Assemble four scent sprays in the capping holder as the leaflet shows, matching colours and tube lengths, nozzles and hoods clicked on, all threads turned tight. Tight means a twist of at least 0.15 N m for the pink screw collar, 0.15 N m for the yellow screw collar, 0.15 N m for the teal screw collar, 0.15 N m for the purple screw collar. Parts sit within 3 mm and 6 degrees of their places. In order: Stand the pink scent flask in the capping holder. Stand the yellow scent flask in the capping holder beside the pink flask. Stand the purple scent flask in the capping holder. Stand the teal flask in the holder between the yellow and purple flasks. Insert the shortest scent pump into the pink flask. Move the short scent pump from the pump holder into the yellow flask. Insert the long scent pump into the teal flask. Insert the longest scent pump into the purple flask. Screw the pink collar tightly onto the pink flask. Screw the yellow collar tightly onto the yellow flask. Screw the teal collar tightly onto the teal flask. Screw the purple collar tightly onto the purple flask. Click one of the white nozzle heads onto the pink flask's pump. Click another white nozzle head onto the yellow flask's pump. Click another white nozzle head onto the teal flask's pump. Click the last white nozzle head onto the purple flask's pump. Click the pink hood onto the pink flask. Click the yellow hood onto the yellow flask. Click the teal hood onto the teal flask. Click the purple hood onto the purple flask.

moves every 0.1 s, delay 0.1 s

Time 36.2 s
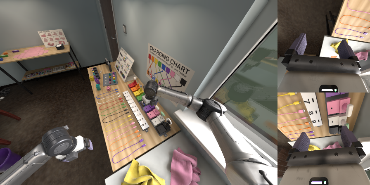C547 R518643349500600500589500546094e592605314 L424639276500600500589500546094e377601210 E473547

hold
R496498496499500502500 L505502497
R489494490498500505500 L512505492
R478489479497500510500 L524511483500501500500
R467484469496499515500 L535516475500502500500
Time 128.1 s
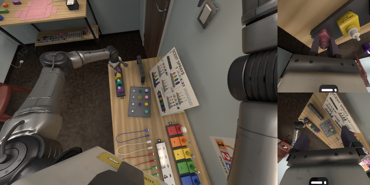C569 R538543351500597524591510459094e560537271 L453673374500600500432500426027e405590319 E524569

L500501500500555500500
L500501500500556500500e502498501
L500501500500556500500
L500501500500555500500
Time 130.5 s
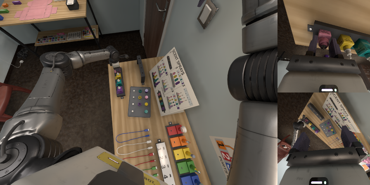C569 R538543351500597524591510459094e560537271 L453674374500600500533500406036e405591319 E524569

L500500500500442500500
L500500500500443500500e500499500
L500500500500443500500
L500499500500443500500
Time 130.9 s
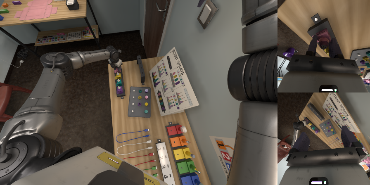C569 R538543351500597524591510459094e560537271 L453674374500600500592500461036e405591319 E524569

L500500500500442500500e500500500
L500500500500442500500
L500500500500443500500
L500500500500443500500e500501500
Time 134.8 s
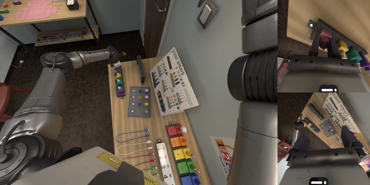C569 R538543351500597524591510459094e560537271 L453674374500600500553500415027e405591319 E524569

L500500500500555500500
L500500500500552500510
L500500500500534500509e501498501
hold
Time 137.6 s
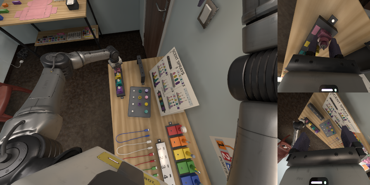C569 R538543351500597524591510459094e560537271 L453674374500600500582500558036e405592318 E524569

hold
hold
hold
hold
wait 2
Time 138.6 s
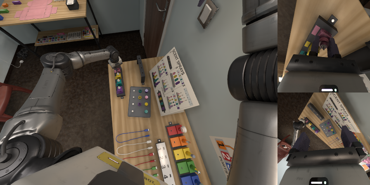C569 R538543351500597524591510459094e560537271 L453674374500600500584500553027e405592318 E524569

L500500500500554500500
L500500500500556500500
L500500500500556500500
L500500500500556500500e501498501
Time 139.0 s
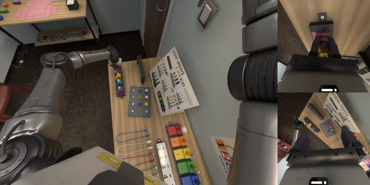C569 R538543351500597524591510459094e560537271 L453674374500600500598500481027e405591319 E524569

L500500500500556500500
L500500500500556500500
L500500500500556500500
L500500500500556500500e501498501
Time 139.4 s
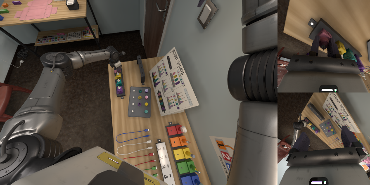C569 R538543351500597524591510459094e560537271 L453674374500600500563500422027e405591319 E524569

L500500500500556500500
L500500500500556500500
L500500500500556500500e501499501
L500500500500557500500
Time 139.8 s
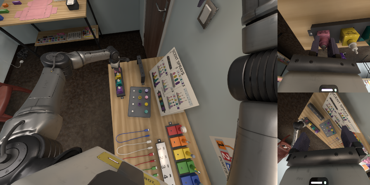C569 R538543351500597524591510459094e560537271 L453674374500600500478500402027e405591319 E524569

L500500500500557500500
L500500500500555500500
L500500500500547500500e501498501
L500500500500540500500
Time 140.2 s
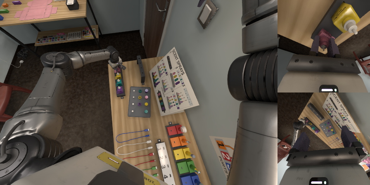C569 R538543351500597524591510459094e560537271 L453674374500600500420500440027e405591319 E524569

L500500500500536500500
L500500500500536500500
L500500500500536500500
L500500500500533500500e501497501
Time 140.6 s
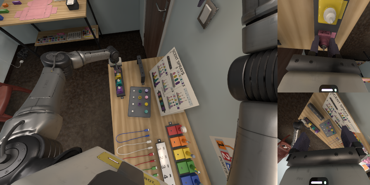C569 R538543351500597524591510459094e560537271 L453674374500600500400500495028e405591319 E524569

L500500500500522500500
hold
hold
hold
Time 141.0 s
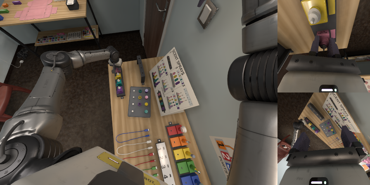C569 R538543351500597524591510459094e560537271 L453674374500600500402500520027e406590319 E524569

L500500499500501500510
hold
hold
hold
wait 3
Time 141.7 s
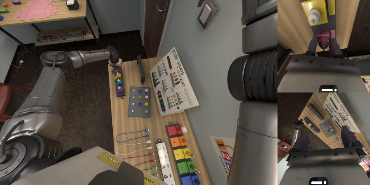C569 R538543351500597524591510459094e560537271 L453674374500600500402500521037e405590319 E524569

hold
L500491500
L500480500500498500505
L500465501500487500500
L502457498500475500500
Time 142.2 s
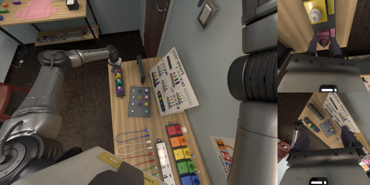C569 R538543351500597524591510459094e560537271 L453671374500600500402500520037e404588319 E524569

L512463485500466500500
L522478471500462500500e491486499
L530495460499464500500
L532505457499469500500
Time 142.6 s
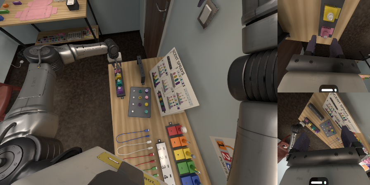C569 R538543351500597524591510459094e560537271 L458656368500600501403500477042e399581319 E524569

L534511456499471500500
L534513456500470500500
L534513456500470500500
L534513456500470500500e518510504
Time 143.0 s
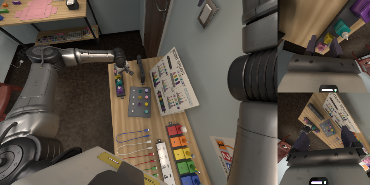C569 R538543351500597524591510459094e560537271 L471659350500600500422500438042e401583319 E524569

L534513457500469500500
L534513457499469500500
L533513457499472500500
L533513457500474499500
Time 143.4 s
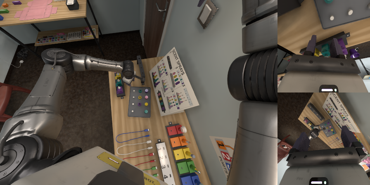C569 R538543351500597524591510459094e560537271 L485665332500600500455500411042e410589321 E524569

L533514458500474499500
L531516460500474500500e530521498
L523519470500473500500
L514521482500473500500
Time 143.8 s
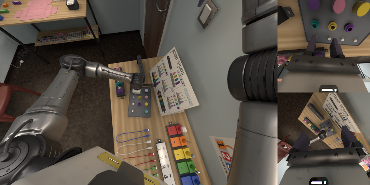C569 R538543351500597524591510459094e560537271 L498671315500600500491500400042e421598320 E524569

L505519493500481500500
L501515498
L500508500
L500504500
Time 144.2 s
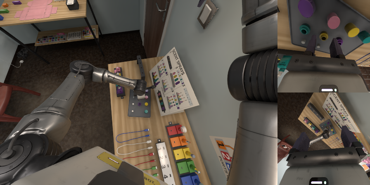C569 R538543351500597524591510459094e560537271 L502679310500600500517500402042e425605318 E524569

L500501500
hold
hold
L499507500
L499515500
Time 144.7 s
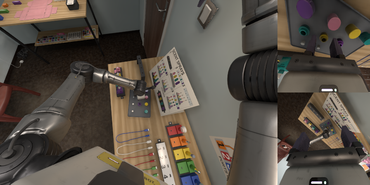C569 R538543351500597524591510459094e560537271 L502680310500600500517500401042e425605318 E524569

L500518499499500500500
L501514500
L500508500
hold
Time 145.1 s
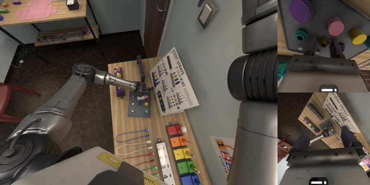C569 R538543351500597524591510459094e560537271 L502686310500600500517500401042e426609316 E524569

hold
L500500501500500500460
L500500501500500500460
L500500500500500500460
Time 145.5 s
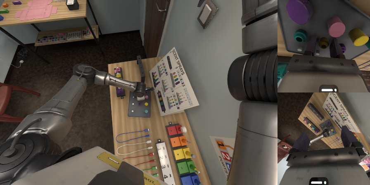C569 R538543351500597524591510459094e560537271 L502686310500600500517500401042e426609316 E524569

L500500500500500500460
L500500500
hold
hold
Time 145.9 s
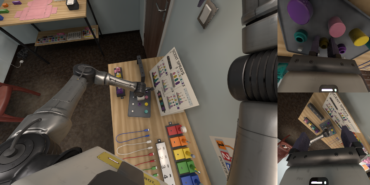C569 R538543351500597524591510459094e560537271 L502686310500600500517500401027e426609316 E524569

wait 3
L500491500500497500500
L500483500500491500500
L497480504500477500500e492492503
L491481509500462500500
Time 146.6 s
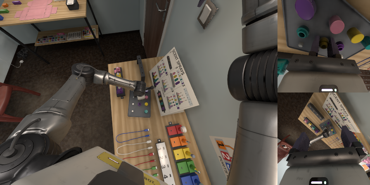C569 R538543351500597524591510459094e560537271 L502682310500600500526500403027e425608317 E524569

L481480520500453500500
L471479529500451500500
L465480535500452500500
L464480536500453500500e466487497
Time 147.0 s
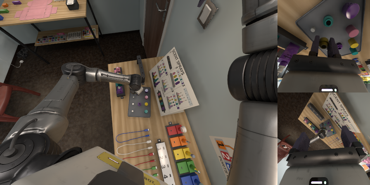C569 R538543351500597524591510459094e560537271 L493674319500600500580500440027e416606316 E524569

L464480536500451500500e468487496
L465480537500447500500e471488495
L464482536500445500500e474490494
L465482536500446501500e476490494
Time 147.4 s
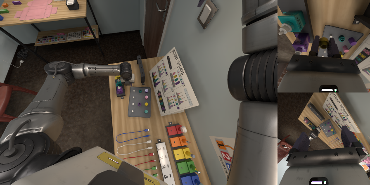C569 R538543351500597524591510459094e560537271 L480666332501600500600499498027e402601314 E524569

L464482536500450501500e479489495
L464482536500454500500
L466484535500454500500
L470489530500452500500
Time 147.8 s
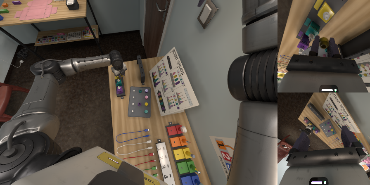C569 R538543351500597524591510459094e560537271 L465659347500600500576500565027e393596312 E524569

L480499520500453500500
L490508511501457500500
L497514504501473500500
L500515500500489500500e503503500
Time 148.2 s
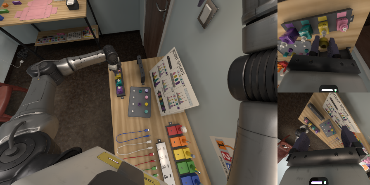C569 R538543351500597524591510459094e560537271 L456658357500600500514500599027e390596311 E524569

L500509500e502500501
L500504500
hold
hold
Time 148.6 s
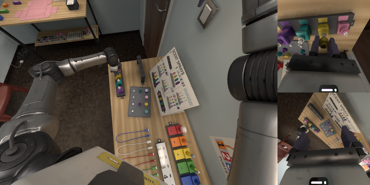C569 R538543351500597524591510459094e560537271 L456662357500600500510500600027e391597311 E524569

hold
hold
L500504500
L500509500
L500513500
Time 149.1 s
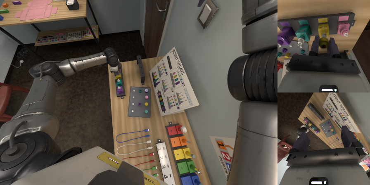C569 R538543351500597524591510459094e560537271 L456663357500600500510500600027e391598310 E524569

L500513500
L500511500
L500509500
L500507500
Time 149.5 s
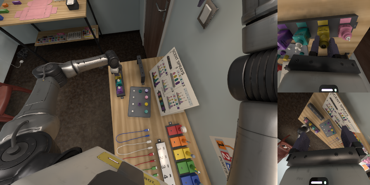C569 R538543351500597524591510459094e560537271 L456668357500600500510500600027e392600310 E524569

L500506499
hold
L500502500
L500501500
hold
L500501500501503500500
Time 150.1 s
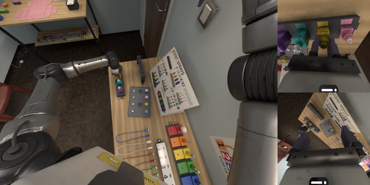C569 R538543351500597524591510459094e560537271 L456669357500600500510500599027e393601310 E524569

L500501500501521500500
L500501500500542500500
L500501500500553500500
L500501500500556500500e501494503
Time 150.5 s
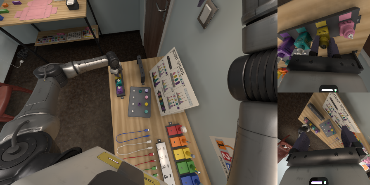C569 R538543351500597524591510459094e560537271 L456669357500600500538500593027e392601310 E524569

L500501500500556500500
L500501500500556500500
L500501500501555500500e500494503
L500501500501555500500
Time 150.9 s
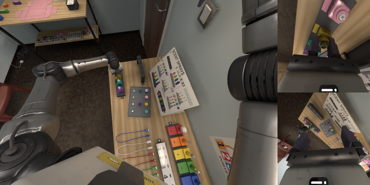C569 R538543351500597524591510459094e560537271 L456670356500600500592500538027e393599311 E524569

L500501500500555500500
L500501500500556500500
L500501500500556500500e501494502
L500501500500555500500
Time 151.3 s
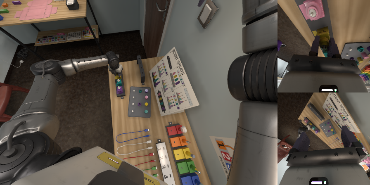C569 R538543351500597524591510459094e560537271 L456669356500600500596500471027e393596312 E524569

L500501500500555500500
L500501500501555500500
L500501500501555500500
L500501500500556500500e502494503
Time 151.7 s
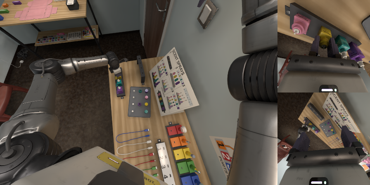C569 R538543351500597524591510459094e560537271 L456670357500600500546500411027e393595313 E524569

L500501500500555500500
L500501500500555500500
L500501500501555500500
L500501500500555500500
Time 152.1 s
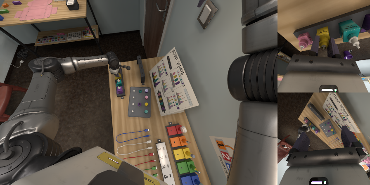C569 R538543351500597524591510459094e560537271 L456670357500600500460500408027e393593313 E524569

L500501500500555500500e502495503
L500501500500555500500
L500501500501556500500
L500501500500556500500
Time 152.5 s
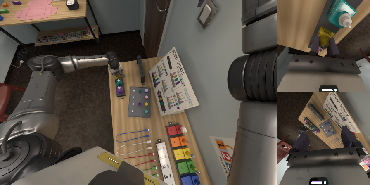C569 R538543351500597524591510459094e560537271 L456670357500600500407500463027e394591314 E524569

L500501500500555500500
L500501500500555500500e502496502
L500501500500555500500
L500501500500552500510
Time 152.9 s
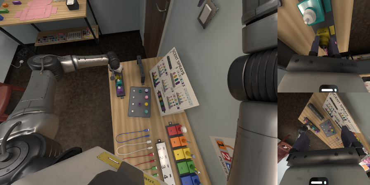C569 R538543351500597524591510459094e560537271 L456670357500600500409500540027e394590315 E524569

L500501500500533500500
L499501500500513500500
L500501500
L500500500500496500500
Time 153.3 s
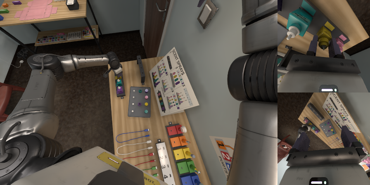C569 R538543351500597524591510459094e560537271 L456670357500600500439500579037e395590315 E524569

L500500500500477500500e500499500
L500500500500456500500
L500499501500445500500
L500500500500443500500
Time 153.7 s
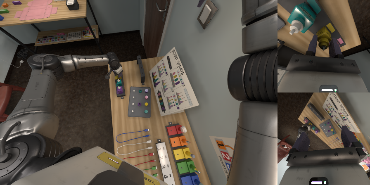C569 R538543351500597524591510459094e560537271 L456671357500600500418500557037e395590315 E524569

L500500500500442500500e499502499
L500500499500442500500
L500499501500443500500
L500500500500443500500
